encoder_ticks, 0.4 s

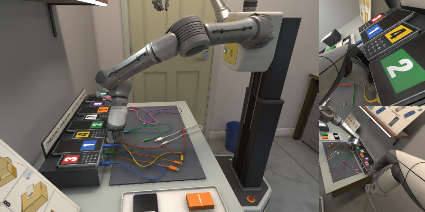R joints -26 136 63 114 142 -55 12, 476 -168 519, -12 12 -99, 72 69 0, 23, tips 15 31 134, 25 70 135, 6 71 135, -11 71 131. L joints 80 54 -107 62 -105 75 -51, 687 457 27, 8 1 -100, 10 -100 0, 2, tips 18 -38 122, 19 -64 123, 7 -48 68, -11 -47 60. Torso joints 770. Base. Camera 517 1117 487, -1 -91 -41, -100 1 0
1756,3598,2764,3344,3665,1425,2185,23,15,31,134,25,70,135,6,71,135,-11,71,131,2956,2659,830,2749,852,2900,1470,2,18,-38,122,19,-64,123,7,-48,68,-11,-47,60,770,0,0,2048

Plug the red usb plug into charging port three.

1757,3598,2764,3344,3665,1425,2186,23,15,31,134,25,70,135,6,70,135,-11,72,131,2957,2662,829,2757,850,2899,1476,0,21,-62,111,23,-42,111,7,-48,68,-11,-46,60,770,0,0,2048
